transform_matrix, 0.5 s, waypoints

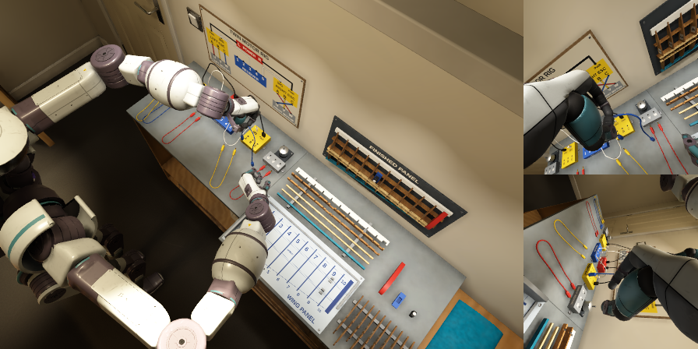R 689 -415 182, 74 10 -67, -1 99 14, 14, tips 21 34 153, 23 83 155, 8 54 93. L 757 -271 328, -2 1 -100, -100 -1 2, 0, tips 24 -50 134, 28 -65 135, 9 -56 79. Base. Camera 286 -821 1421, 30 31 -90, 70 -71 -1
right matrix: -0.675 -0.015 0.738 0.689 0.092 0.990 0.105 -0.415 -0.732 0.139 -0.667 0.182; gripper: 0.014; thumb: 0.021 0.034 0.153; index: 0.023 0.083 0.155; middle: 0.008 0.054 0.093
left matrix: 0.006 -1.000 -0.021 0.757 -1.000 -0.006 0.008 -0.271 -0.009 0.021 -1.000 0.328; gripper: 0.000; thumb: 0.024 -0.050 0.134; index: 0.028 -0.065 0.135; middle: 0.009 -0.056 0.079
base: 0.000 0.000 0.000

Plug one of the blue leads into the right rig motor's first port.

right matrix: -0.673 -0.017 0.740 0.722 0.092 0.990 0.106 -0.323 -0.734 0.139 -0.664 0.158; thumb: 0.021 0.033 0.153
left matrix: 0.005 -1.000 -0.011 0.772 -1.000 -0.005 0.004 -0.284 -0.004 0.011 -1.000 0.328; thumb: 0.026 -0.064 0.126; index: 0.031 -0.053 0.128
